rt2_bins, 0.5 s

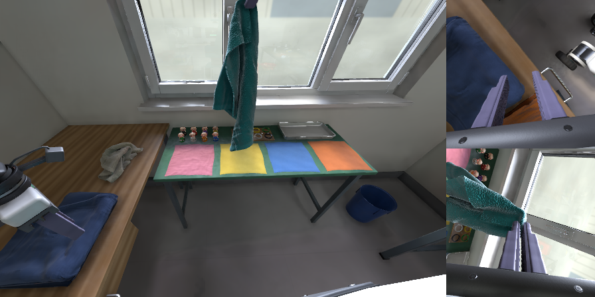R 593 -173 1400, 81 11 -58, 57 7 82, 4. L 371 326 972, 0 0 -100, -65 -76 0, 40. Base. Head -12 42. Camera 150 -17 1370, 73 -15 -67, -21 -98 0

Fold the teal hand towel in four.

0 128 128 128 128 128 128 252 128 128 128 128 128 128 176 102 128 129 128 128
